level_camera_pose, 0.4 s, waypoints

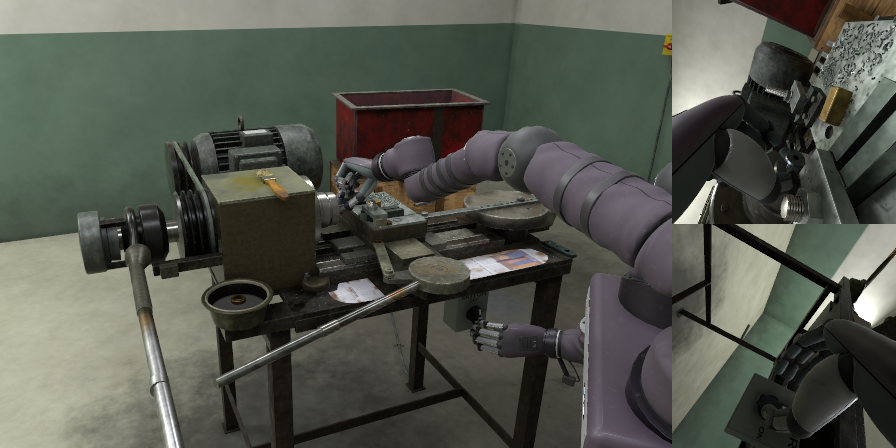R 365 757 1182, -37 21 91, -92 0 -38, 40, tips 15 15 139, 21 69 141, 4 69 140, -12 70 136, -27 73 121. L 12 474 1282, -59 80 7, 29 30 -91, 0, tips 17 -31 139, 15 -52 141, 7 -37 66, -9 -37 57, -23 -35 52. Camera 1439, 0 38 93, 100 0 0
R591689545463521591408500462040t500500500i500500500m500500500r500500500l500500500 L503618571441580507529530409000t500500500i500500500m500500500r500500500l500500500

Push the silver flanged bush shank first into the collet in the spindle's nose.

R591689545463522590408500462040t501501500 L503618570440580507529530409011t499509500i500490500m500501507r500502506l501503506
